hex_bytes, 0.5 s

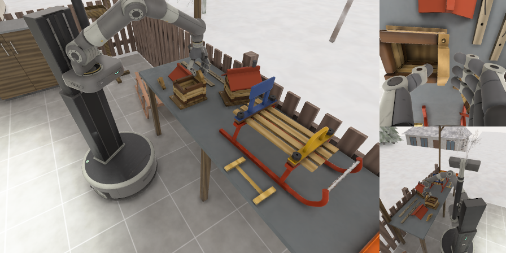R 48 683 1229, 5 100 2, 85 -5 52, 41, tips 0 -33 176, 30 31 178, 0 31 178, -30 31 178. Base. Camera 867, -1 69 72, 100 2 0

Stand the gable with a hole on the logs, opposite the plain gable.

A3A69E52A81180783ABA9800800800800800800800800800800800800800800800
